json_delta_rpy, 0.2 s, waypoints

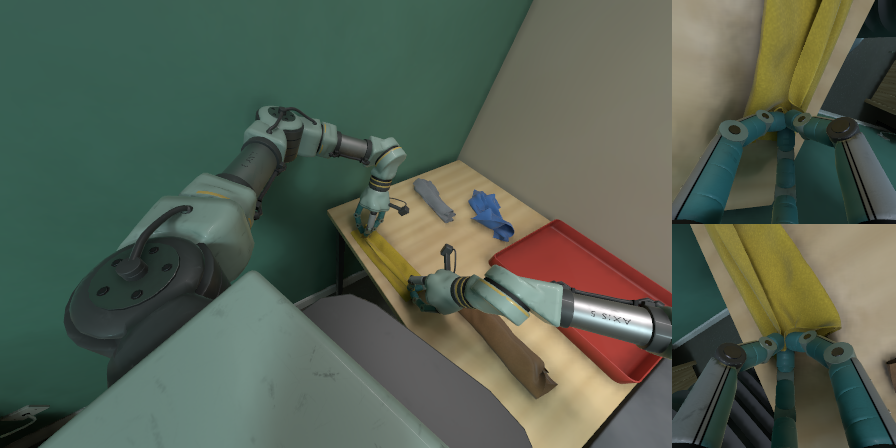R 399 46 32, 11 49 -86, 15 -87 -47, 2, tips 0 -8 147, 9 5 147, -7 6 147. L 480 253 30, -34 -8 -94, -80 -50 33, 1, tips 0 8 145, 4 -3 145, -12 -4 146. Base. Camera 86 50 591, 49 41 -77, 64 -77 0

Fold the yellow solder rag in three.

{"right": {"position": {"x": 0.3, "y": -0.7, "z": 0.3}, "rotation": {"roll": -0.1, "pitch": 0.1, "yaw": -0.2}, "grip": 0.17, "thumb": {"thumb_x": 0.0, "thumb_y": -14.0, "thumb_z": -1.0}, "index": {"index_x": 10.0, "index_y": 6.0, "index_z": -1.0}, "middle": {"middle_x": -11.0, "middle_y": 4.0, "middle_z": 0.0}}, "left": {"position": {"x": 0.0, "y": 0.4, "z": 0.1}, "rotation": {"roll": 0.1, "pitch": 0.0, "yaw": 0.3}, "grip": 0.17, "thumb": {"thumb_x": 0.0, "thumb_y": 13.0, "thumb_z": 2.0}, "index": {"index_x": 14.0, "index_y": -8.0, "index_z": 2.0}, "middle": {"middle_x": -5.2, "middle_y": -5.6, "middle_z": 0.7}}}
